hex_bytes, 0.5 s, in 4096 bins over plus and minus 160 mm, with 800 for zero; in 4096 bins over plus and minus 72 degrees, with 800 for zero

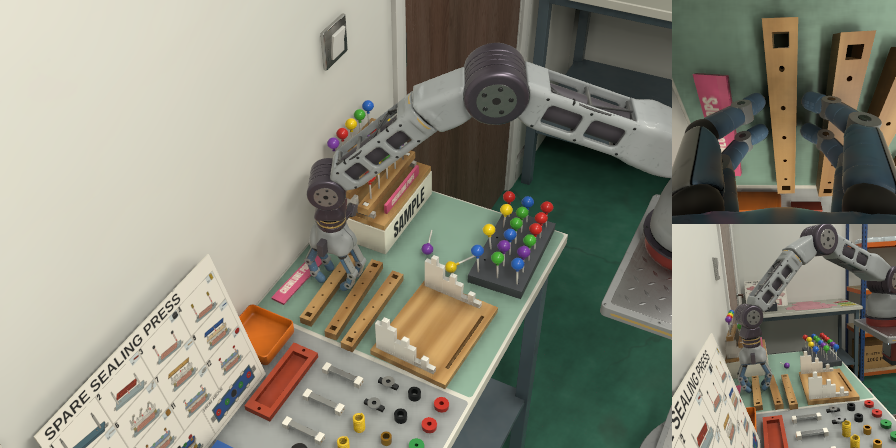R -86 1331 1280, 0 100 0, 88 0 -48, 35, tips 19 -26 146, 18 26 146, -18 26 146, -18 -26 146. Base. Camera 1350, -4 68 73, 100 7 0

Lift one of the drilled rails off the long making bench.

8007FD80C800800800D1B8008567FF8007BC7FF8007AF7FF8008577FF800800800
